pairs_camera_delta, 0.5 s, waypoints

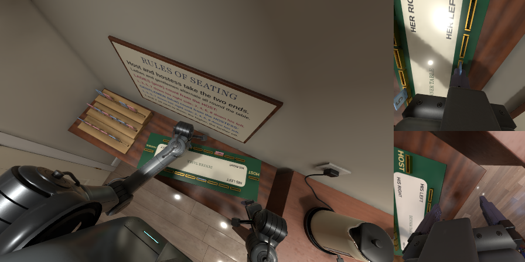R 221 359 650, 0 37 93, 23 90 -36, 94. L -52 75 840, 0 37 93, 26 -90 36, 2. Base. Camera 1672, 0 -37 -93

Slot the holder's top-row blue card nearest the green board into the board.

R: position x=+0 y=+0 z=+0 | L: position x=+0 y=+1 z=+2 grip=+18
